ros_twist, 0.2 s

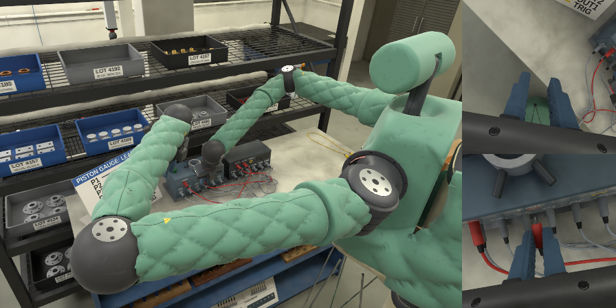R 717 55 85, 35 -15 -92, -38 -92 0, 11. L 654 306 310, 25 4 -97, 18 -98 0, 23. Camera -20 901 957, 49 -68 -55, -80 -60 3

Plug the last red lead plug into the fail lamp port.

right_twist: {linear: {x: 0.020, y: -0.013, z: -0.001}, angular: {x: 0.00, y: 0.00, z: 0.00}}
right_gripper: {position: 0.000}
left_twist: {linear: {x: 0.000, y: 0.000, z: 0.000}, angular: {x: 0.00, y: 0.00, z: 0.00}}
left_gripper: {position: 0.023}
